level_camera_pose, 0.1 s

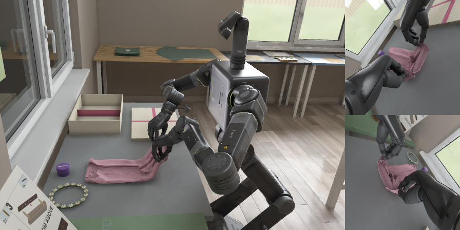R -28 693 1233, -2 100 -4, -69 -4 -73, 0, tips 17 43 122, 23 58 125, 4 57 125, -13 51 122, -28 53 110. L -5 692 1091, -2 100 4, 87 4 -49, 0, tips 14 -49 120, 22 -52 125, 3 -54 125, -13 -48 122, -28 -50 109. Base. Camera 812, 2 41 91, 100 -5 0
R493673558498600496431496427000t500500500i500500500m500500500r500500500l500500500 L499673523498600504587504451000t500500500i500500500m500500500r500500500l500500500 B500500500

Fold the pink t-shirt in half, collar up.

R489669558501600496431498428000t501521490i497484493m500493496 L494669522500600504587502451000t504483491i498515493m501507497r501500500l500499500
